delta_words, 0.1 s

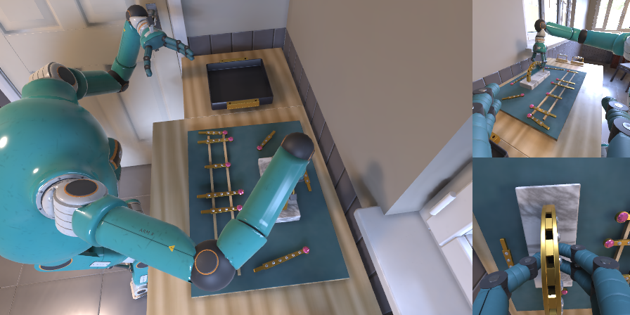R 118 755 451, -2 98 20, -99 0 -11, 11, tips 0 -14 145, 12 13 146, -12 13 146. L -224 603 813, 54 22 -81, -84 4 -55, 126, tips 0 75 145, 12 -74 147, -12 -74 147. Base. Camera 853, -2 81 59, 100 2 0

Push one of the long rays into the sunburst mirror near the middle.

R up 2 away 1 tipaway 0 close 11t500527484i500478489m500478489 L right 0
